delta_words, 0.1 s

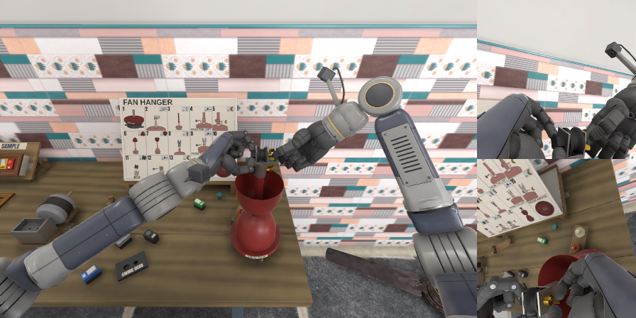R 76 292 402, -88 34 -34, 4 75 66, 1, tips 18 34 106, 19 57 107, 7 43 73, -10 41 65, -21 39 59. L 39 294 416, 85 44 30, -2 59 -81, 5, tips 18 -32 106, 18 -60 108, 6 -45 62, -10 -43 56, -22 -42 51. Base. Head 0 36. Camera 1380, 0 59 81, 100 0 0

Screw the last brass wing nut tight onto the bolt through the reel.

R right 13 down 2 away 3 tipaway 25 ccw 1 open 6t500498500i499507501m500500500r500500500l500500501 L right 1 down 2 near 3 tipnear 22 close 5t502485493i504515491m500500500r500501500l500500500 B500500500
